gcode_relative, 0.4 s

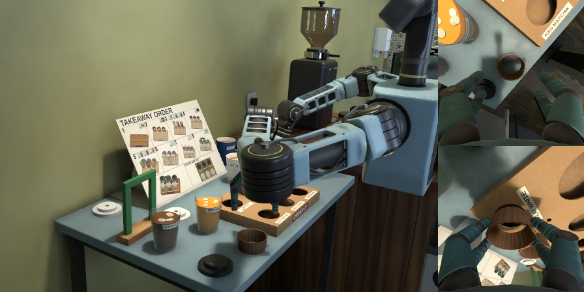R 494 -135 74, 20 28 -94, -82 57 0, 62, tips 19 -39 131, 19 39 131, -19 40 131, -19 -40 131. L 344 222 130, 0 0 -100, -82 -58 0, 86, tips 19 51 131, 19 -51 132, -19 -51 131, -19 51 131. Base. Camera -150 1172 612, 51 -80 -30, -84 -55 4

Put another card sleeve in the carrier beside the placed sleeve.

T1 G91 G1 X0.6 Y-1.4 Z0.0 A0.0 B0.0 C0.0 S47.5
T2 G91 G1 X0.0 Y0.0 Z0.0 A0.0 B0.0 C0.0 S87.1
